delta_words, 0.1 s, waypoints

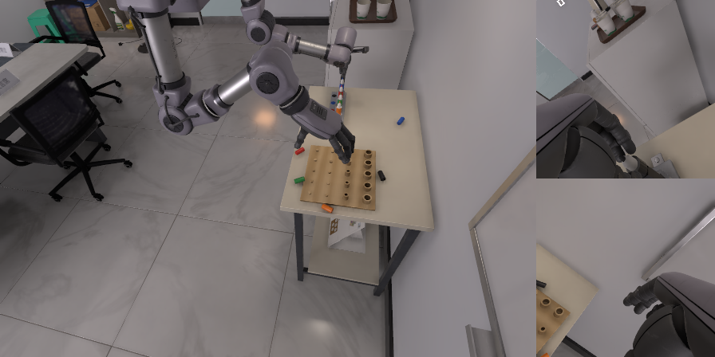R 81 492 493, 0 100 0, 97 0 -23, 96, tips 15 -12 123, 26 105 124, 5 106 125, -16 106 122, -40 102 103. L 264 715 1167, 1 100 -1, -13 -1 -99, 19, tips 15 -30 124, 22 -64 125, 5 -64 126, -11 -40 66, -27 -37 59. Base. Camera 849, -8 77 63, 100 10 0

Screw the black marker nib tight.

R right 0 tipaway 0 L right 2 ccw 43 close 1t500500500i501500500m500500500r500500499l500500500 B500500500
